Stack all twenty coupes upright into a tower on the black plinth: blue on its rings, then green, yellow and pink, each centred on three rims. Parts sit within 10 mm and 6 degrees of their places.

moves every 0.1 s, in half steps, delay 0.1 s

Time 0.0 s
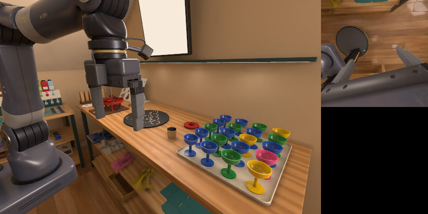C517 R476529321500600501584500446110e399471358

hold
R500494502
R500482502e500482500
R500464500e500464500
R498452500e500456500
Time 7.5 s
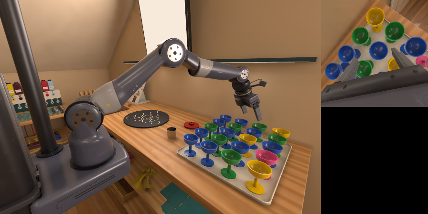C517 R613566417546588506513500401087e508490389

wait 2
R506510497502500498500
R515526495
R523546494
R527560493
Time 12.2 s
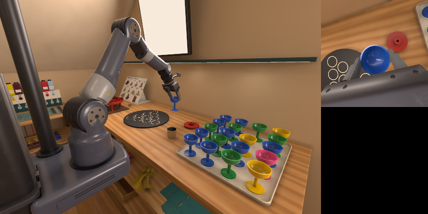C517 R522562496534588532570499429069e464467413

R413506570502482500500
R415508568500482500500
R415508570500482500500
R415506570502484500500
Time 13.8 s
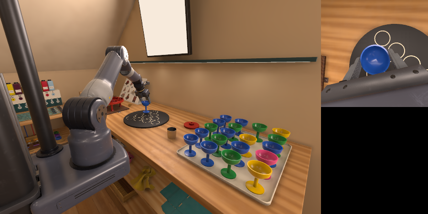C517 R467581542522588541589500453069e444490442

hold
hold
R500498496
R502498496
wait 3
R502506502
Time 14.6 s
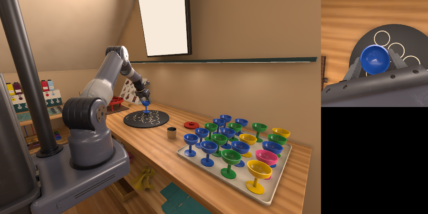C517 R468581541522589541589500453069e445490442

R504514504
R502518504
R502514502
R500510500
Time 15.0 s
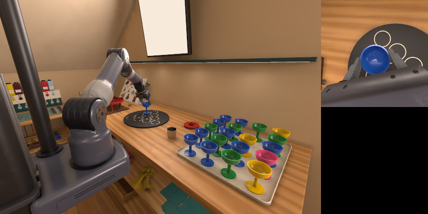C517 R468585543522589541589500453069e445493444

R500504498500500500515
hold
hold
hold
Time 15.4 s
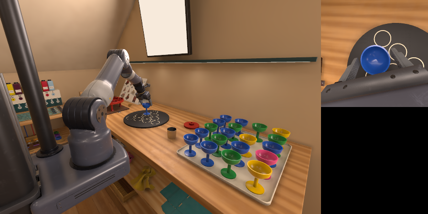C517 R468586543522589541589500453084e445493444

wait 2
R502476496502500500500
R511452491
R539444472502504498500
R571454453502508498503
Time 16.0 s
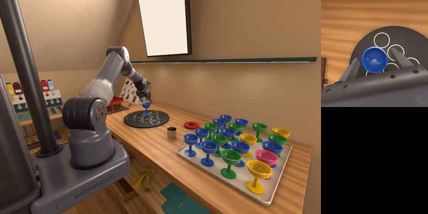C517 R470579542522588542588500453084e445491443

R590470443502510498500
R595486439502512498500
R595498439502514498500
R595500439502516498500
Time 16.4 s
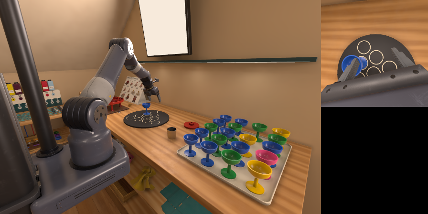C517 R492574528527587541583500445087e455481433

R597500437504518498500
R599502438504518496500
R597502439502518496500
R595502437502520496500
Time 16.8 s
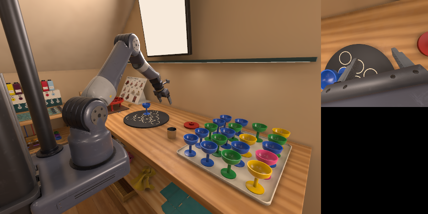C517 R511575517533585540576500436087e461479429

R597500437504520496500
R597502437504522496500
R597502439502522496500
R597502437502522496500
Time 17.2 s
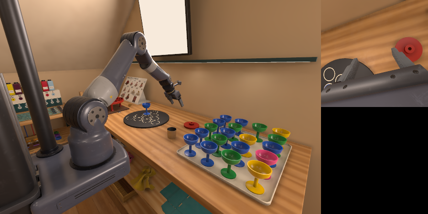C517 R532576504541584536565501424087e469478424

R597500437503522494500
R597500437503522494500
R597500437503522494500
R597502437503522494500
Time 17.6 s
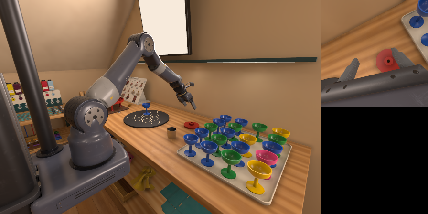C517 R554577491549582530552500415087e478480420

R595502437503522494500
R597500437503522494500
R595500439502520496500
R597500437502520496500
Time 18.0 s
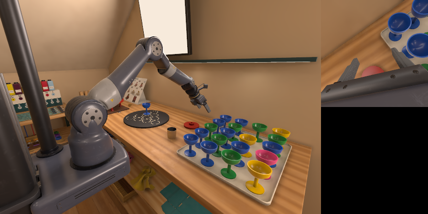C517 R575577478557579523537500407087e487484416

R595502437501518494500
R595502437501516494500
R595502439500516496500
R595500439500516496500
